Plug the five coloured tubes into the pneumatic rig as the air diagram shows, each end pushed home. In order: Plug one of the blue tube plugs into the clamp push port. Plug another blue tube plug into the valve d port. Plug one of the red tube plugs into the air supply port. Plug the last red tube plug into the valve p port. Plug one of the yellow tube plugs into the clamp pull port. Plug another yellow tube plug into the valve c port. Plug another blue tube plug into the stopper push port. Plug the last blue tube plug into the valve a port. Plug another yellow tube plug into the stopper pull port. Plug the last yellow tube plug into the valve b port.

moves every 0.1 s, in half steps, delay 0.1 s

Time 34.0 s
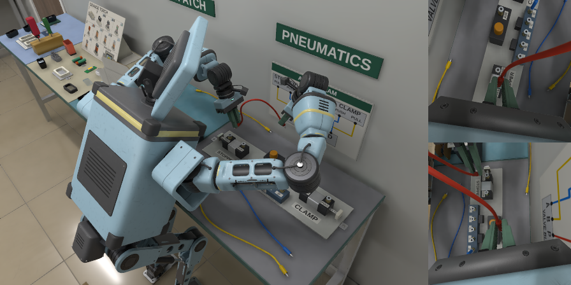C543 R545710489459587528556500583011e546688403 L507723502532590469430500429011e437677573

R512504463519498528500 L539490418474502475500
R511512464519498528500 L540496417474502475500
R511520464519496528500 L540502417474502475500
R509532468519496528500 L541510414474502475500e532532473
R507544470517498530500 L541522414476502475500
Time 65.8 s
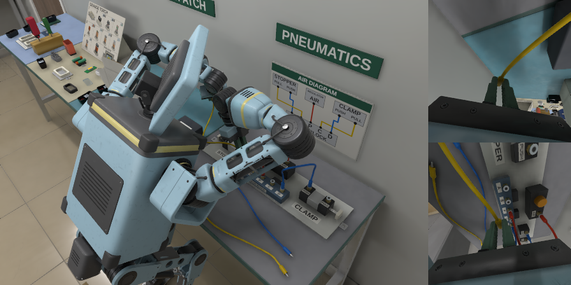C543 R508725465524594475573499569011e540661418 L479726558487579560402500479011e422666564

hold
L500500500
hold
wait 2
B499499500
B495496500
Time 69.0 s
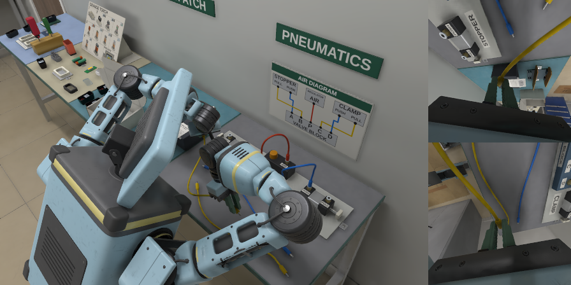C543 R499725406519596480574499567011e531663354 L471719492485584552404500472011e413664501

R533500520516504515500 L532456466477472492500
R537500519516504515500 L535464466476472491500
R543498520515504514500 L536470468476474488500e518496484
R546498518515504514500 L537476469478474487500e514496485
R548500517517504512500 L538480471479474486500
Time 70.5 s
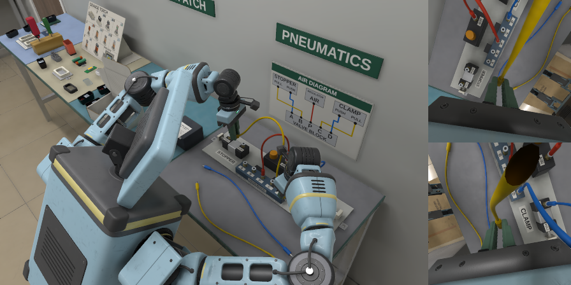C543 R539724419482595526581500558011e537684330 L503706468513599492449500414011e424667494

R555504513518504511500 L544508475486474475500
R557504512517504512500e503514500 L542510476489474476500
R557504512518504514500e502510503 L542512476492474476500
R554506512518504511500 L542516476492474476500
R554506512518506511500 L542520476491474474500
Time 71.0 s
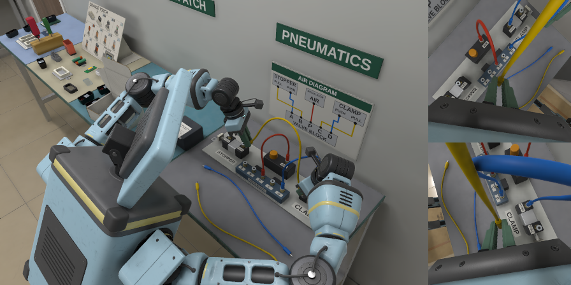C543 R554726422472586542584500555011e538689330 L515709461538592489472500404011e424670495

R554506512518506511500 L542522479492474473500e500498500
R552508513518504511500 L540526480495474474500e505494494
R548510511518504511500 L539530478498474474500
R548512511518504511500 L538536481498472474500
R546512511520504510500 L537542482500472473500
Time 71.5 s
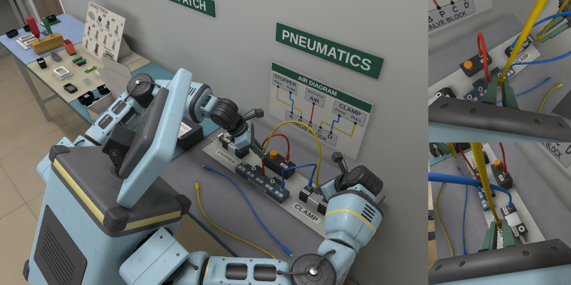C543 R569728426466575557586500551011e539694335 L526716456561580498497500400011e426670494

R541514511520504510500 L535550483501474474500
R537518512518506511500 L532562486501474474500
R531522512518504511500 L530570490502474476500
R519522508516504508500 L520566493503480480500
R508518507511504504500 L512552496504486485500e525534486
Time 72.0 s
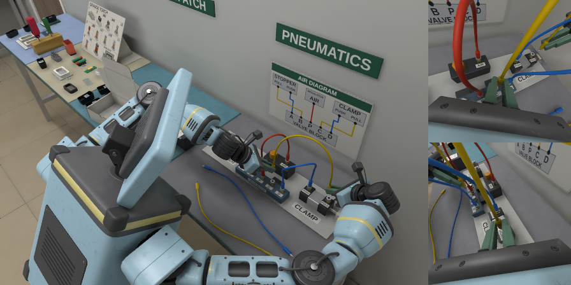C543 R578733428462560570588500548011e540701339 L534733453575564515519500402011e434677489

R502510503 L504528499501492492500
R500502500501500502500 L500508500
L500500503
hold
hold
hold
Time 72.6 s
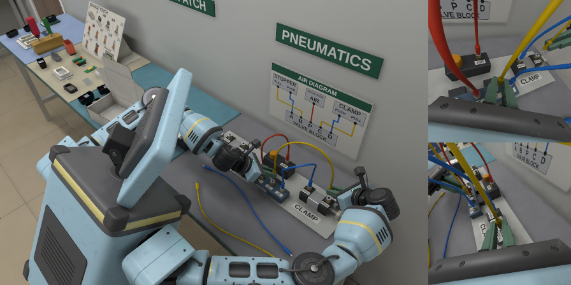C543 R578734429462558572588500547011e540703339 L535737452577561518523500403011e435679488

R498500501
R498500504
hold
R500500500
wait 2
R504512499 L498508504499500498500
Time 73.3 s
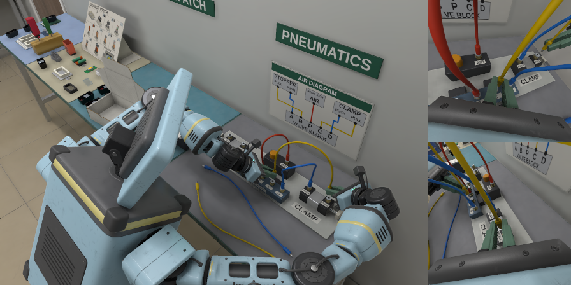C543 R578734429462558572588500547011e540703340 L535737453577561518523500403011e435679488

R509522498503500500500 L496518505
R506524501 L497522502499500498500
R503518500 L498518501
R500514500 L498514501
R500512500 L500512500
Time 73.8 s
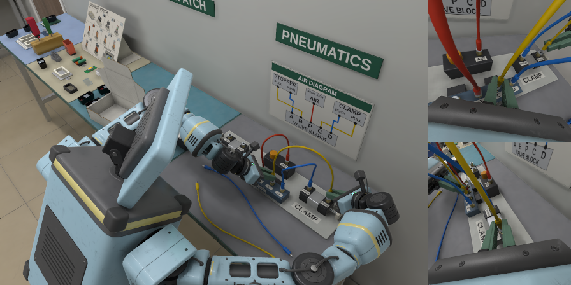C543 R579739429462557572588500547011e540705340 L534741453578560517523499403011e435683489

R500514500e501498502 L500514500
R500518500 L500518500
R500528500 L500528500500500500500e506510495
R500536500 L502534499e508518497
R500542500 L502542499e508520497
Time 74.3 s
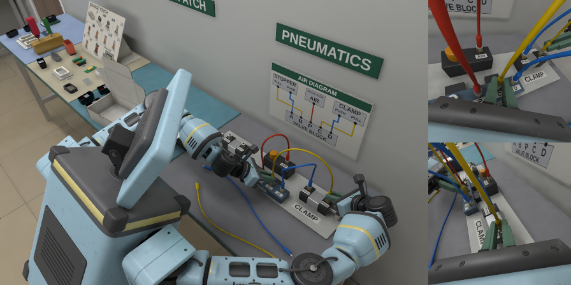C543 R579742429462556574589498547011e540707341 L534744453579559518523499403011e436685489

R498542501 L503542500e508520497
R498544501 L503544500
hold
R498544501491498502500
hold
R498542501 L503542500
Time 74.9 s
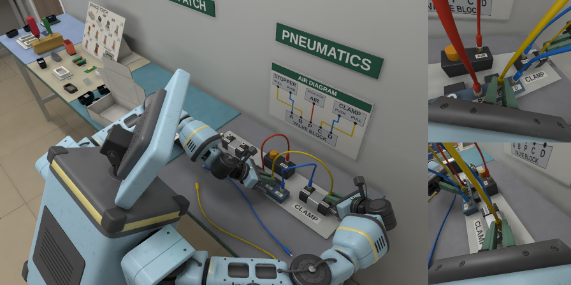C543 R579742429462555575589498546011e540707341 L534744453580557519523499403011e436686489

R498528501 L503528500
R498514501 L503514500
R498504501 L503504500
R498498501 L503498500
hold
R498500501500498500516 L501500502500500500516
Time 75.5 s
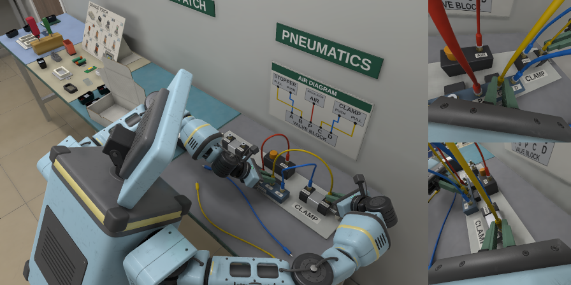C543 R579742429462557572588500547011e541706341 L534744453578560518523499403011e436684489

hold
hold
L500500500
R502500496 L496498498
R505496486493500498500 L481490494
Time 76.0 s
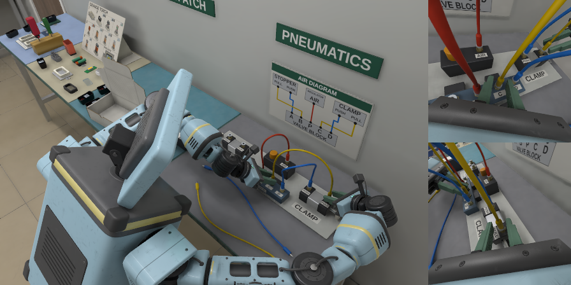C543 R579742429461557572588500548027e541706341 L534744453578560518523499403027e436685489

R505490476488500494500 L461478492500502503500e481474514
R498484467483498490500 L436466491499504506500e465456524
R490484460478498487500 L416458491497506510500e452444529
R481486462475498486500 L408460494496510518500
R476488465475498486500 L410462503495514526500
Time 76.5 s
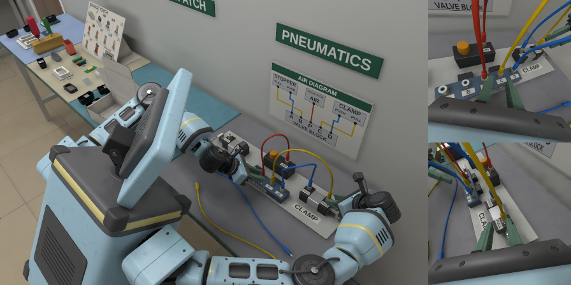C543 R578739421466570562588500548027e540700334 L519736451575564514519499402027e425673496

R472494469474498485500 L422472509496518531500
R467496472474496485500 L435480514497520532500
R462498473475496486500 L446488515497520532500
R462498473475498486500 L453494518498518531500e468482511
R462498476476498485500 L460498520498518531500
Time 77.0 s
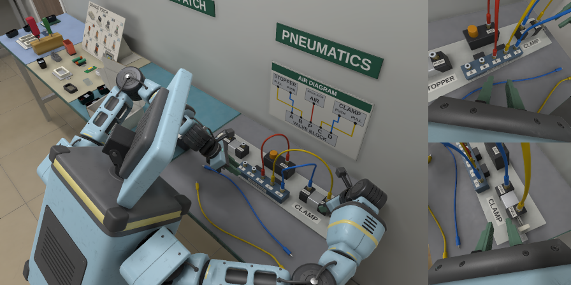C543 R569737413475587543586500551027e538695327 L500730454556583501503499400027e412664502

R460500477476496485500 L466498521501518532500
R459504479475496486500 L470504523501518532500
R457504480474498485500 L472506523504520532500
R457506480475498484500 L475508524504520532500
R457504480476496485500e497482500 L477510522506520531500
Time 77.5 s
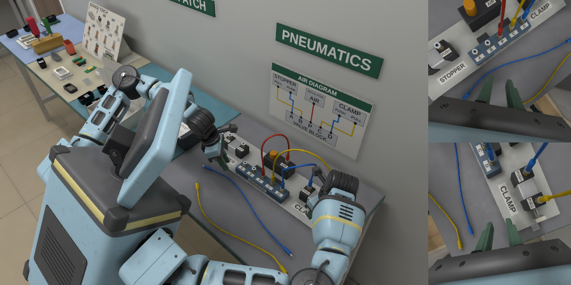C543 R559738408486596524585500552027e537692324 L492730460532595495488499401027e411666503

R456506481476496485500 L478512524507518530500
R457508483476498485500 L479514526507518530500
R457512483476498485500 L482516526508518531500e527504482
R458512484475498484500 L485516526510518530500
R458514484475496484500 L486516525512518529500
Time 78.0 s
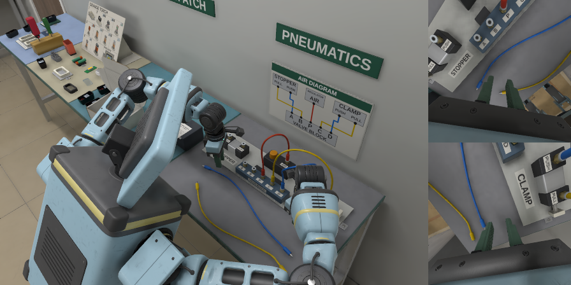C543 R546740402501600499583499555027e537688327 L486734467500600499469499405027e418669500

R459516486476496485500 L486522528513518528500
R460518487476498485500 L486526528513520528500
R463522488476498485500e505484539 L489530528513520528500
R468528487475496484500 L490536530515518526500
R473530488478496484500 L490542530516518525500
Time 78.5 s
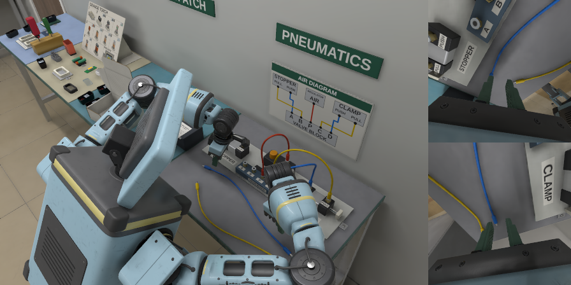C543 R535745398516596478582500557027e538685337 L482740474475596513453499412027e427673495

R481532492482498489500 L491546524513514520500
R492526496486500491500 L494542515508508511500
R498516497 L496526508504504505500e510506493
Le505496494
hold
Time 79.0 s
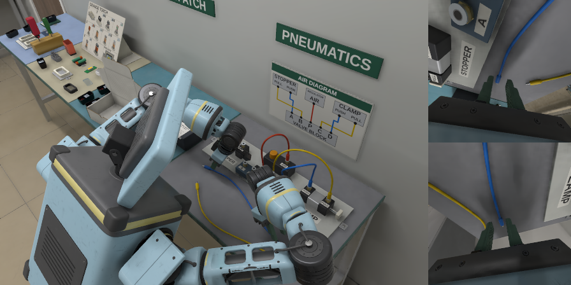C543 R532752397525591466581500558027e539686343 L480750479464591523445500416027e431677492

hold
R514510482 L480510510
R525520464 L461520522
R525528461 L460526523
R518530471 L470530517
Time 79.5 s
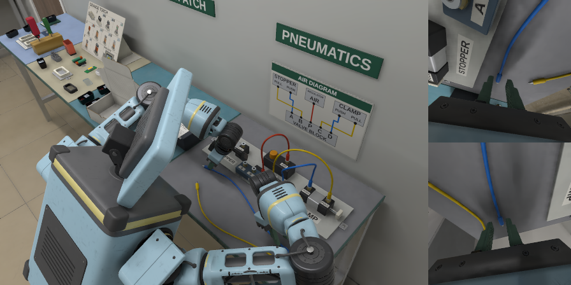C543 R535755392524591466581500558027e539689336 L475753482465591523445500416027e427678497

R511530484 L483530510
R505526494 L495526504
R502518499 L500518500
R500512500 L500512500
hold
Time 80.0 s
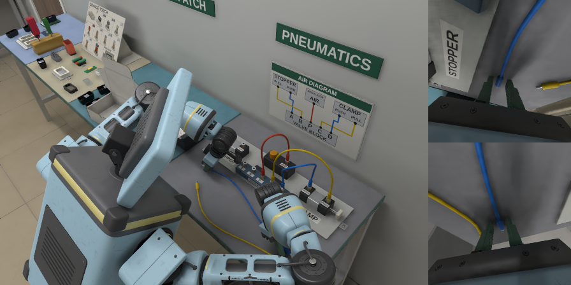C543 R537761389525591466581500558027e539692335 L472759484464591523445500416027e426681499

hold
hold
R500506500500500500473 L500500500500500500473
hold
hold
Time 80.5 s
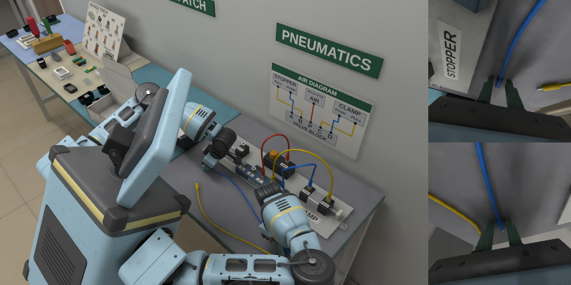C543 R537761389525591465581500558013e539692335 L472759484465591523445500416013e426681499

hold
hold
hold
R501494504503502500500 L503490500499500498500
R497474510505504504500 L503472500499498496500
R490446520510506507500e495474494 L504448502496498491500e476466508
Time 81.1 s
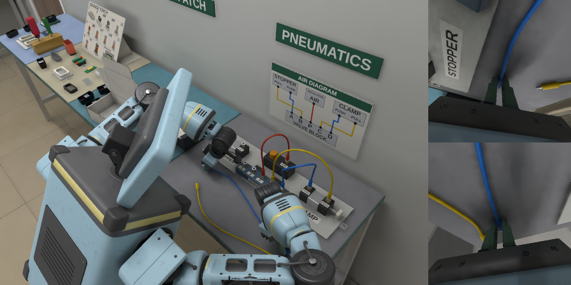C543 R537759389523591467582500557011e539691334 L472757484466591522446500416011e425680499

R484422532516510511500e494464495 L508424504491498484500e462456513
R479410546521514512500e493464500 L513412508487496480500e453456518
R477414555524516515500e495468506 L519412508483494478500e452464519
R476422561526518515500 L523418510484494475500e453474521
R475430564528518514500 L525426514484494472500e454480519
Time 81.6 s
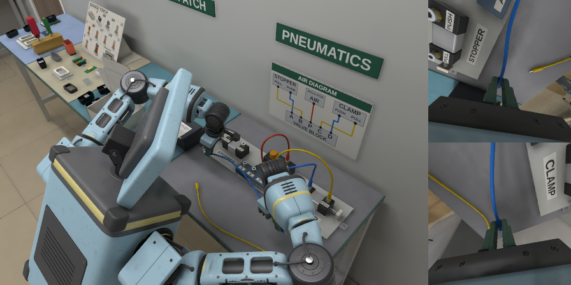C543 R531737402509598483589500546011e537682335 L476735486483598510449500414011e414669504

R475440566528518514500 L525436514484494472500e460486517
R476448568530518513500 L528444514484494472500
R477452570530518510500 L529452516484494472500
R477458570530518510500 L529458516484494472500
R477466570530518510500 L529462516487494472500
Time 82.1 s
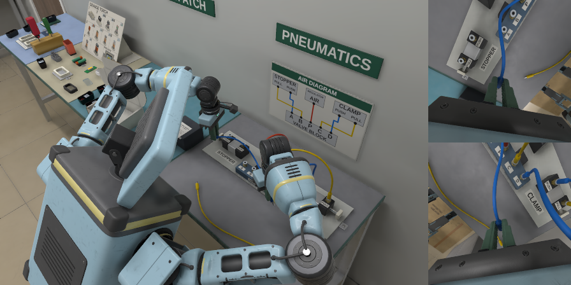C543 R525723420497600509595500530011e537678340 L484720489509599495454500411011e404668509

R479470568532518509500e498492514 L531466514487494472500
R480474570530518507500 L532472516486494471500
R480478570532518506500 L530476517486494471500e472512516
R480482570531518504500 L530480517487494470500
R479486568532518503500 L532482513487494470500
